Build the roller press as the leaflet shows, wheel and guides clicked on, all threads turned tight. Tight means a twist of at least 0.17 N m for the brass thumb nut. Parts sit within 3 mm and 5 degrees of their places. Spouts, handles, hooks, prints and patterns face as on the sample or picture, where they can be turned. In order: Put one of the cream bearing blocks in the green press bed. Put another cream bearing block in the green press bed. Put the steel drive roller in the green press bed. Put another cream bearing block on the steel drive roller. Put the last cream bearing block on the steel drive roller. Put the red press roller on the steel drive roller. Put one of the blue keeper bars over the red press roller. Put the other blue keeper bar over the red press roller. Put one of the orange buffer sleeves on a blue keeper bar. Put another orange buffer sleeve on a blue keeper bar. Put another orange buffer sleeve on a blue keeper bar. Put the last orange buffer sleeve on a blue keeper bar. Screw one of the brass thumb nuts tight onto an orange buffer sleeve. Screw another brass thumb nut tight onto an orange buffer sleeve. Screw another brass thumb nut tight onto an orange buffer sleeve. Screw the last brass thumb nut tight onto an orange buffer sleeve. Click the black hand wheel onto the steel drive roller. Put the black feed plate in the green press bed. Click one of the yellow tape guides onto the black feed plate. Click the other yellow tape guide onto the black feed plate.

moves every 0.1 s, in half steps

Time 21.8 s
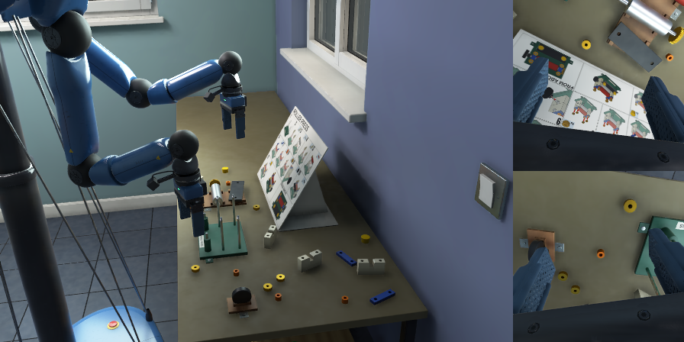C525 R448672529500600500454500589094e376638552 L473645632500600500454500589094e397610640

R500500500500500500460
R506502503501494499460 L492508511499498499500
R516504507500486497460 L483520528497498497500
R524506513499478496500 L472536548494496497500
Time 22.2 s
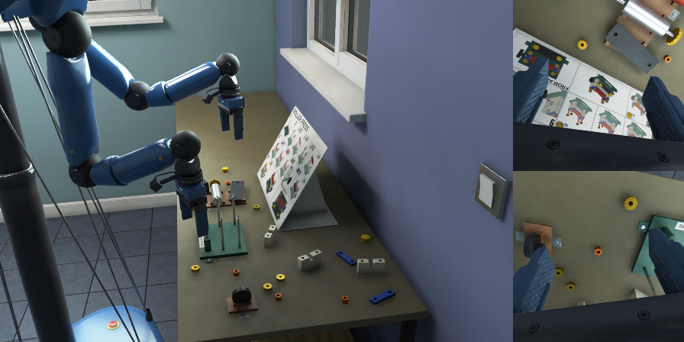C525 R451673530501600500448500585087e376638552 L471648636501600498453502588094e395612642

R531508517499472493500 L462546564493494496500
R535510518500470492460 L457552572491492497500
R538510518500468492473 L457554572492492500500
R540510517499466490500 L455552571493494501500
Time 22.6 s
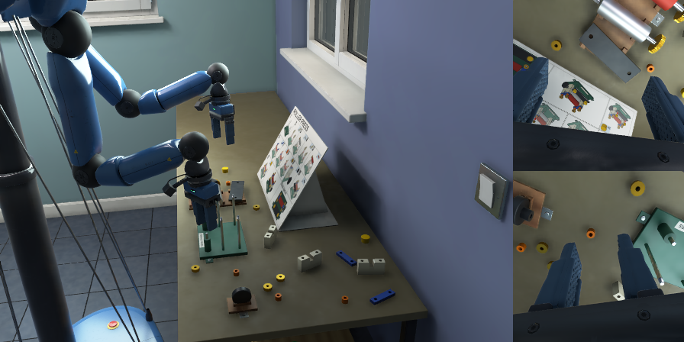C525 R458675534506600501431504573038e379638551 L463658650503600493449508585094e384621650

R540512517499466490500 L452552568493494504500
R541512518497466492500 L450552568492492509500
R541510518497466492500 L447552568492492511500
R540510520496466490500 L445550567490494516500
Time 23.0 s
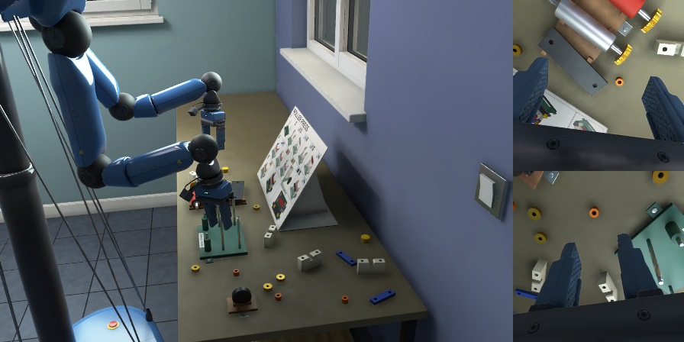C525 R467678538513599501415510552038e383638550 L452670666498599486444510582094e376626656

R540510520496466490500 L442550567489494520500
R538510518496466490500 L440550567490492524500
R540512517494466492500 L437548564490494527500
R541510518494466492500 L440546561490494527500
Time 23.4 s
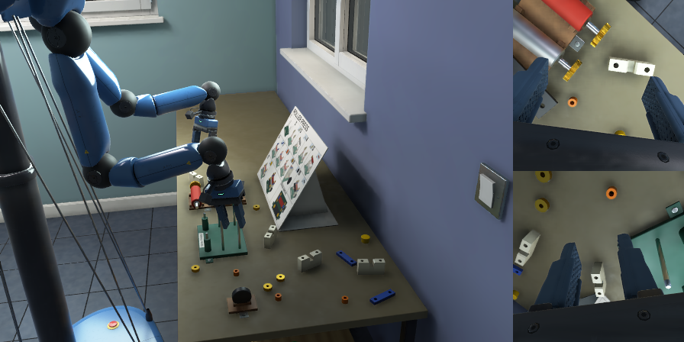C525 R477680542520598501405519524038e387638550 L436682682479595476438506578094e375625664

R540510517493468490500 L442546558493494527500
R540512517493468490500 L456542544496496521500
R541510518493466490500 L478536523499498510500
R540510517493466490500 L492524509500500503500
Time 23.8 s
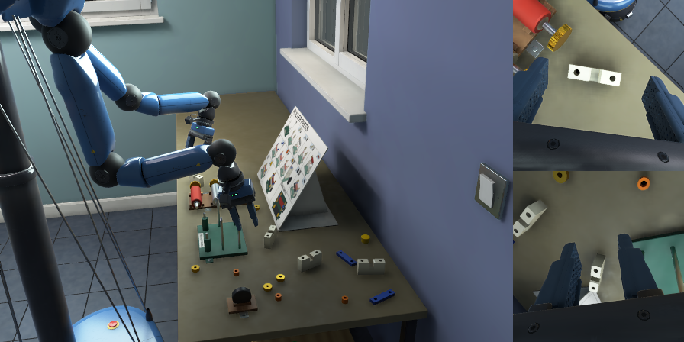C525 R486683546526596502404526497038e391638550 L429692691468591472435500576094e378622670

R538510518491468492500
R538510518490468490500 L500500500
R540510517490468490500
R538510518490468490500
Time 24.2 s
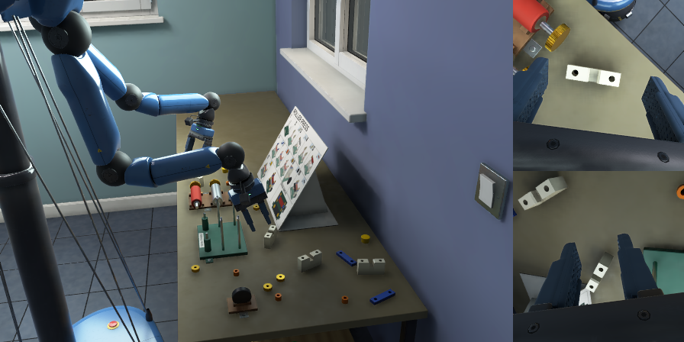C525 R495686550532595502410531471038e396637550 L429692691468591473435500576094e378621671

R538510518490468490500
R540510517490468490500
R538510518489468492500
R538510518487468490500
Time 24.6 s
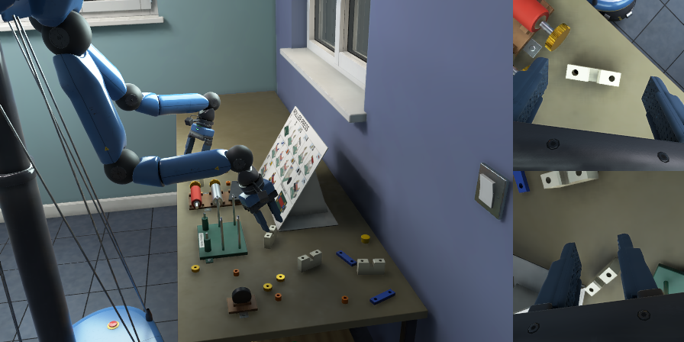C525 R504688554538592503422534447038e401636551 L429692691468591473435500576094e378621671

R540510517487468490500
R540510517487468490500
R540508520487470490500
R538510518487470490500
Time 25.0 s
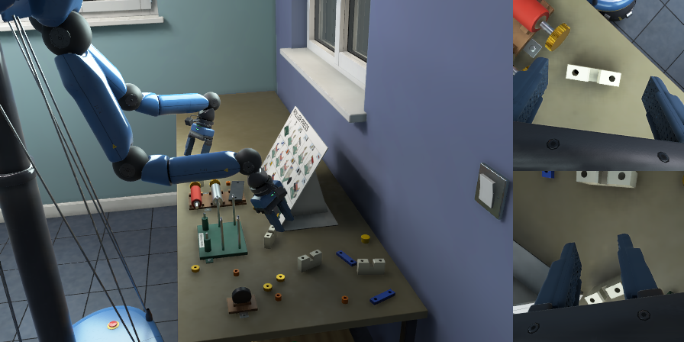C525 R513691558544590504440532427038e407634552 L429692691468591473435500576094e378621671

R537514517484470490500
R530518513489478492500
R517524508494488494500
R507520504497494497500
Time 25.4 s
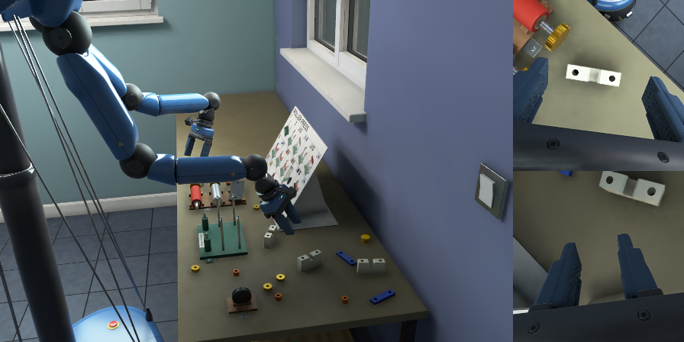C525 R519695561548588504453529416038e412633553 L429692691468591473435500576094e378621671

hold
hold
hold
hold
R500506500 L500506500
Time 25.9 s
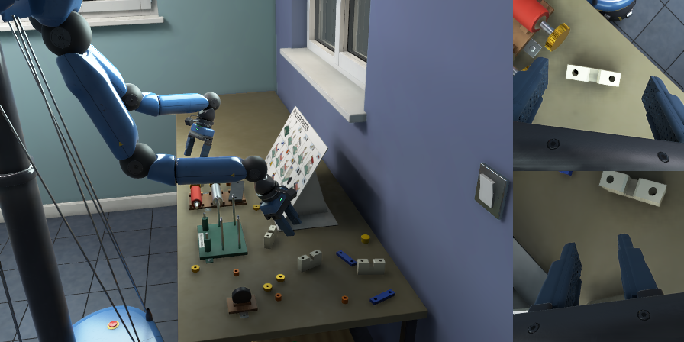C525 R519696561548588504454529416038e412633553 L429692691468591473435500576094e378621671

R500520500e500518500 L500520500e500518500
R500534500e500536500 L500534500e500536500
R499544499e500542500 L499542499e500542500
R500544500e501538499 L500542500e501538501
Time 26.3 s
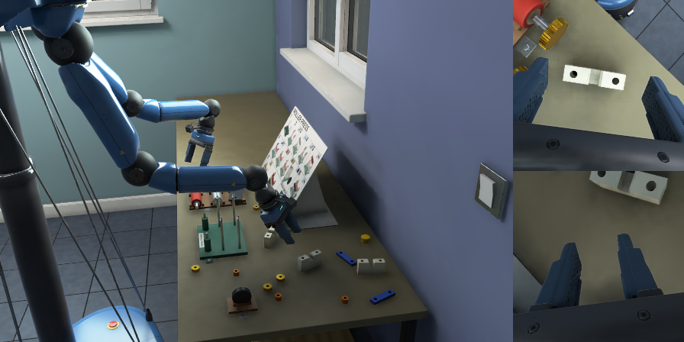C525 R519704561548588504454529416038e412639553 L429700691468591473435500576094e378627671

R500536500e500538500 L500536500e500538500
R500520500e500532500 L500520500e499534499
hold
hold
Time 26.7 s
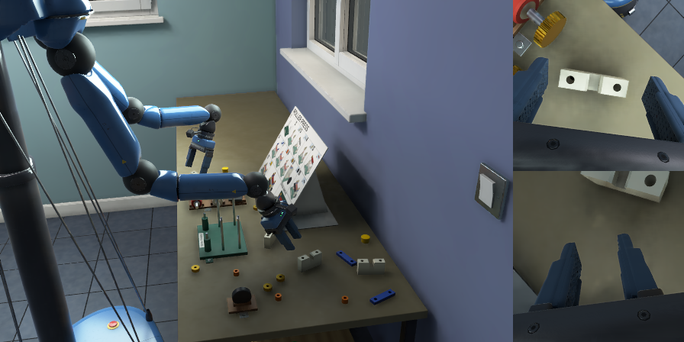C525 R519708561548588504454529416038e412645553 L429704691468591473435500576094e378634671

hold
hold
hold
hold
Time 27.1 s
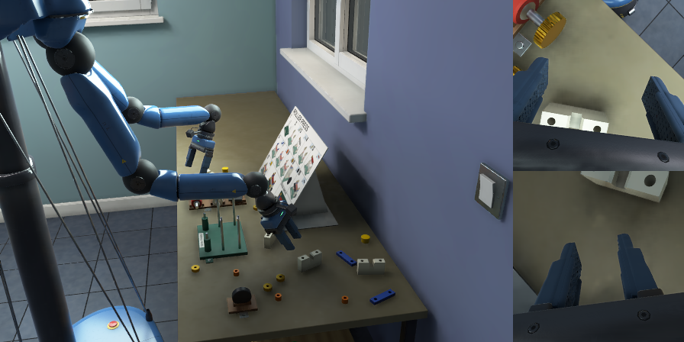C525 R519708561548588504454529416038e412645553 L429704691468591473435500576094e378634671

hold
hold
L506500503506500494500
L511502506510500487500
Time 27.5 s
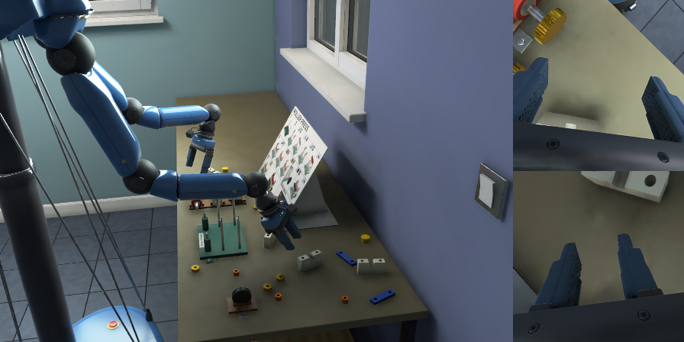C525 R519708561548588504454529416038e412645553 L430704691471592475435500576094e378634670

L516504507515500482500
L521502510520502477500
L523502511520502474500
L523502511521502473500
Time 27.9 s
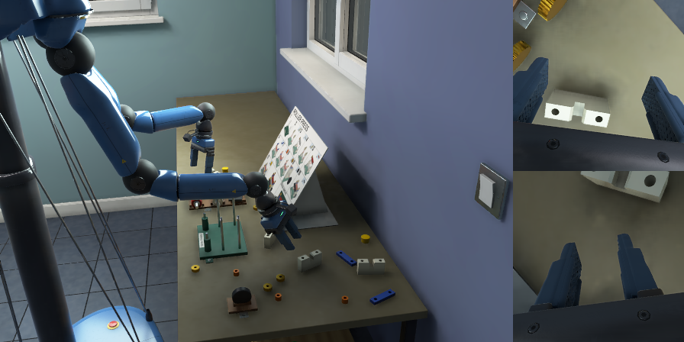C525 R519708561548588504454529416038e412645553 L434705693488599489436501577094e371639666

L523502511522502474500
L523500511521500476500
L523500511520500474500
L523500511521502473500
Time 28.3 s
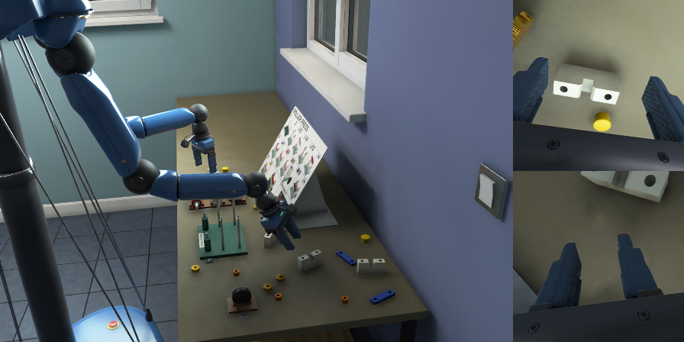C525 R519708561548588504454529416038e412645553 L440705696508600505437501578094e363643661

L523498511522502474500
L523498511521502476500
L523498511521502476500
L520496508520500477500
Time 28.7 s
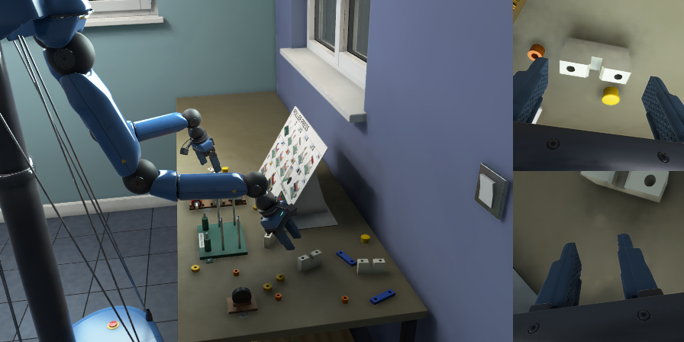C525 R519708561548588504454529416038e412645553 L444705698524595519438500579094e356646656

L516496507514500483500
L510498504508502489500
L506500503504500493500
hold
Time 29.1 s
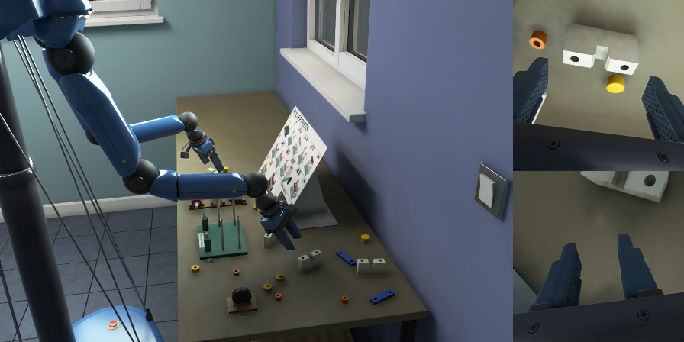C525 R519708561548588504454529416038e412645553 L447704699533591526438500579094e353647655

L499500499500500500500
hold
L500502500
L499512501
L499522501
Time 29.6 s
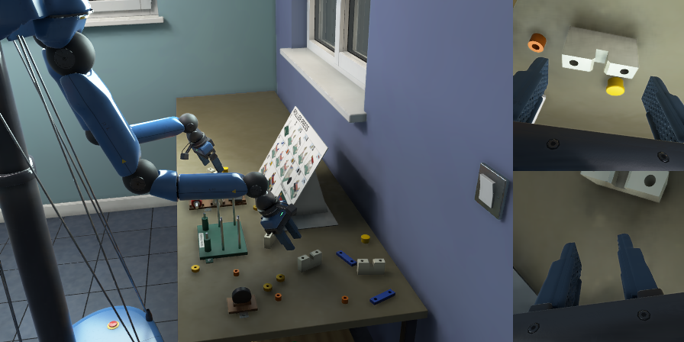C525 R519708561548588504454529416038e412645553 L447706699533591526438500579094e353648655

L500530500
L500532500
L500528500
L500522500
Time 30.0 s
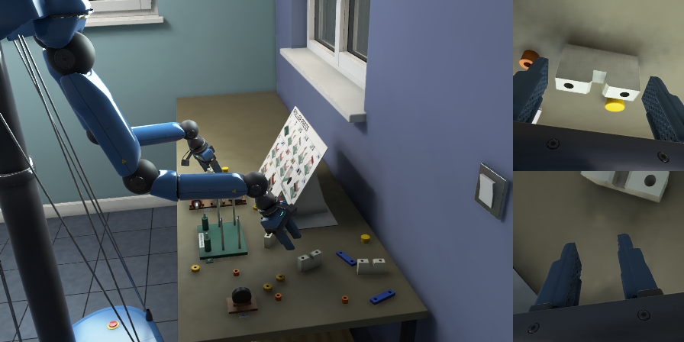C525 R519708561548588504454529416038e412645553 L447713699533591526438500579094e354647655

hold
L499502499
hold
L500500500500500500474
hold
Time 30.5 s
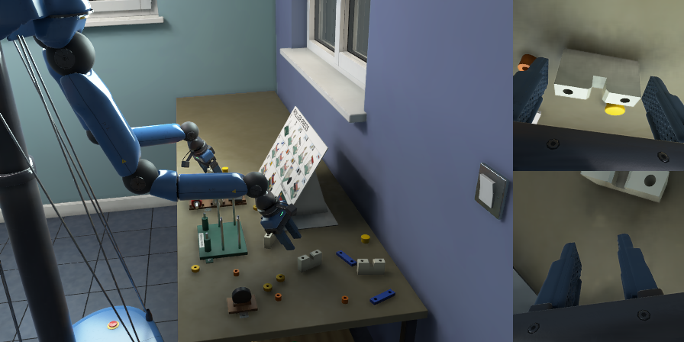C525 R519708561548588504454529416038e412645553 L447714699533591526438500579094e354647655

hold
hold
hold
hold
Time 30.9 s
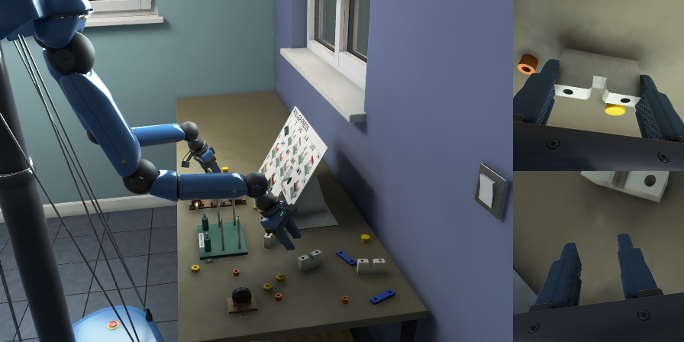C525 R519708561548588504454529416038e412645553 L447714699533591526438500579074e354647655

L500484500
L500460500
L501444490500506503490
L503438475501516507500
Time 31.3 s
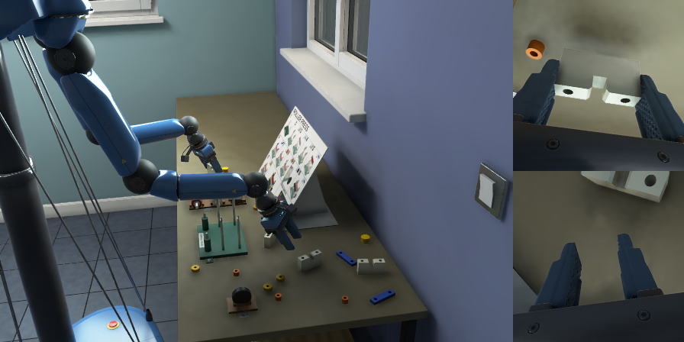C525 R519708561548588504454529416038e412645553 L447706698533591525440500580074e353647655

L507450459500524508500
L511470446500530511500
L512482442499534513500
L512484442497536511500
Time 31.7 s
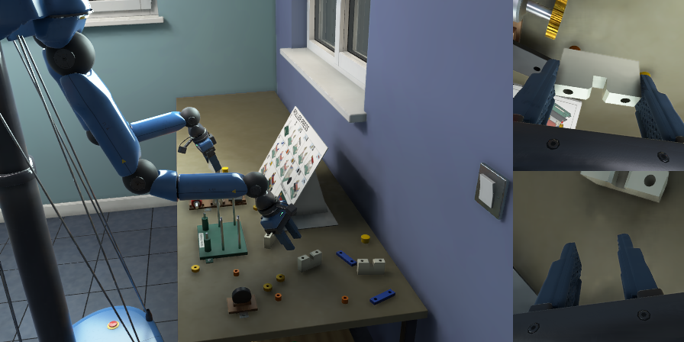C525 R519708561548588504454529416038e412645553 L449699689531593520456495590074e355647653

L511486443497536511500
L511486443499536510500
L512484442497536509500
L511484441497534509500
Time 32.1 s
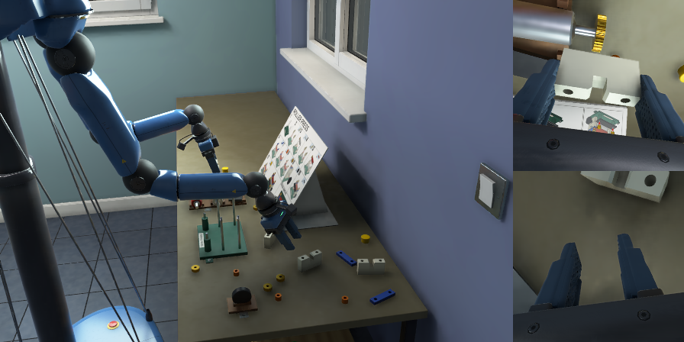C525 R519708561548588504454529416038e412645553 L451696676527596510483494598074e358646652

L512484442497534506500
L512486442497536506500
L511486443496536504500
L510484442496536504500
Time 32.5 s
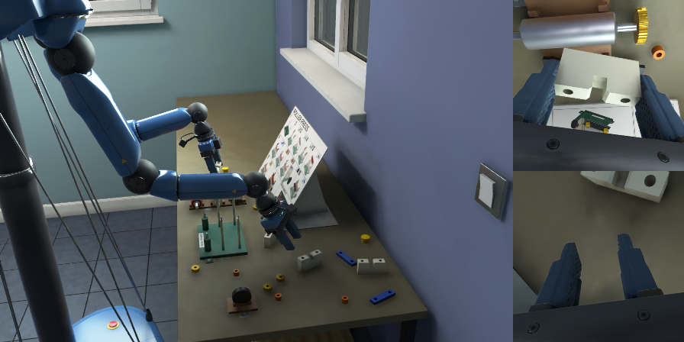C525 R519708561548588504454529416038e412645553 L454693663524597502511496599074e361645650

L511484443496536504500
L511484443494536503500
L511484441494538503500
L511484443496536501500
